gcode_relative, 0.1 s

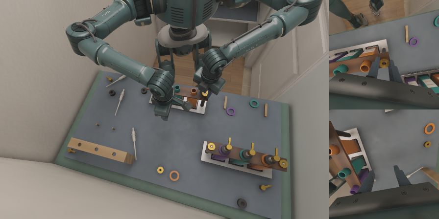R 499 -180 180, 0 0 -100, 91 -41 0, 54. L 437 -4 154, 0 1 -100, 75 66 0, 25. Base. Camera 756 -176 783, -40 -2 -91, 16 98 -9

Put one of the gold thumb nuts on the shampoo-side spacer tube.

T2 G91 G1 X0.0 Y0.0 Z0.0 A0.0 B0.0 C-12.4 S20.0
